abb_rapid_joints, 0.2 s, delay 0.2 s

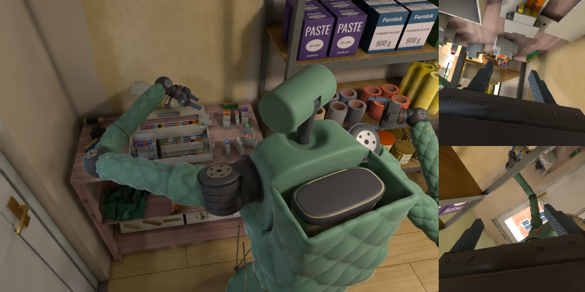R joints -48 29 69 134 -30 76 -132, 282 -517 272, 50 86 5, -31 23 -92, 110. L joints 71 44 -72 97 115 -64 124, 795 82 148, -11 -74 -66, 99 -14 0, 64. Torso joints 688. Base. Camera -461 454 1139, 66 -26 -71, -38 -92 -2
T_ROB_R: MoveAbsJ [-47.6,29.2,68.8,133.8,-29.6,76.1,-132.0], vmax, fine, tool0;
T_ROB_R: g_MoveTo 110.0;
T_ROB_L: MoveAbsJ [70.6,44.2,-72.1,96.8,114.8,-64.3,124.3], vmax, fine, tool0;
T_ROB_L: g_MoveTo 64.3;
Set_torso [687.6];
Set_base [0.0,0.0,0.0];

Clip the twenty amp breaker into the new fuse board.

T_ROB_R: MoveAbsJ [-47.6,29.3,68.9,133.8,-29.5,76.1,-131.9], vmax, fine, tool0;
T_ROB_L: MoveAbsJ [64.0,43.5,-70.9,93.7,118.3,-59.8,116.6], vmax, fine, tool0;
Set_torso [686.3];
